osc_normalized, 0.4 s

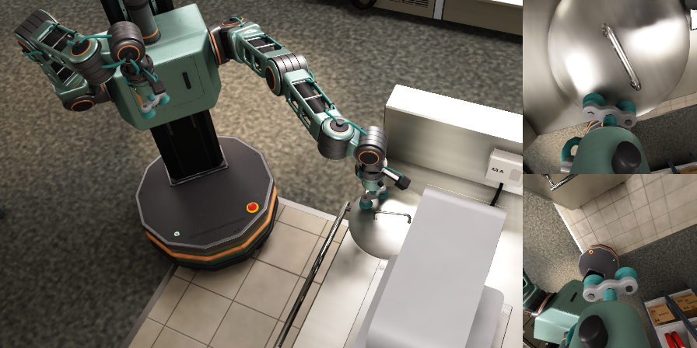R 458 -32 1193, 1 5 -100, 58 -82 -3, 40. L 718 391 922, 9 2 -100, 24 -97 0, 0. Camera 1449 25 2141, -60 9 -80, 31 94 -13

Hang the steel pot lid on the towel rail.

[-0.001, -0.003, 0.000, 0.000, 0.000, 0.000, -1.00, 0.004, -0.004, -0.098, 0.000, 0.004, -0.001, 1.00]
